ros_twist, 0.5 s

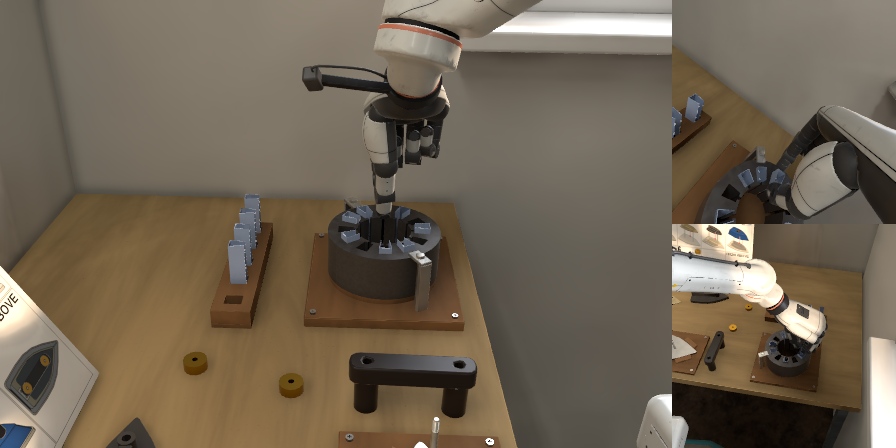R 413 -450 108, -1 -2 -100, -9 -100 2, 10, tips 22 43 177, 23 85 178, 9 64 89, -15 60 79, -31 59 72. Base. Camera 551 370 518, -8 -87 -48, -100 8 1

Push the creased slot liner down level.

twist: {linear: {x: -0.005, y: -0.040, z: 0.026}, angular: {x: 0.00, y: 0.00, z: 0.00}}
gripper: {position: 0.024}
thumb: {thumb_x: -0.001, thumb_y: -0.016, thumb_z: 0.000}
index: {index_x: -0.002, index_y: 0.024, index_z: 0.000}
middle: {middle_x: 0.000, middle_y: -0.003, middle_z: 0.024}
ring: {ring_x: 0.001, ring_y: -0.006, ring_z: 0.021}
little: {little_x: 0.000, little_y: -0.005, little_z: 0.016}
cmd_vel: {linear: {x: 0.000, y: 0.000}, angular: {z: 0.000}}
